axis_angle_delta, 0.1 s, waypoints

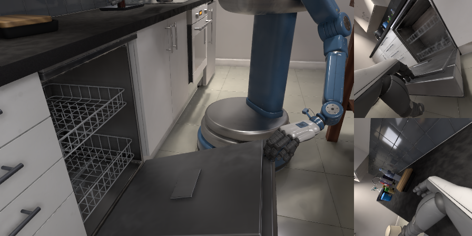R 680 -4 1057, 21 97 -14, 91 -24 -35, 136, tips 21 -15 175, 30 148 177, 6 149 178, -18 150 173, -40 147 146. L 175 542 368, 41 -1 -91, -91 1 -41, 87, tips 21 -13 177, 30 -121 178, 6 -122 178, -18 -121 173, -38 -124 155. Camera 838 1301 1049, -25 -85 -46, -95 30 -5

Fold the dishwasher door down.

right position: 0.0 0.0 0.0; rotation: 0.31 -0.95 -0.07 0.1
left position: -1.2 0.6 -3.2; rotation: 0.08 0.83 0.55 5.2; gripper: 8.6; thumb: 0.0 0.0 0.0; index: 0.0 0.0 0.0; middle: 0.0 0.1 0.0; ring: 0.0 0.2 0.0; little: 0.0 0.0 0.0
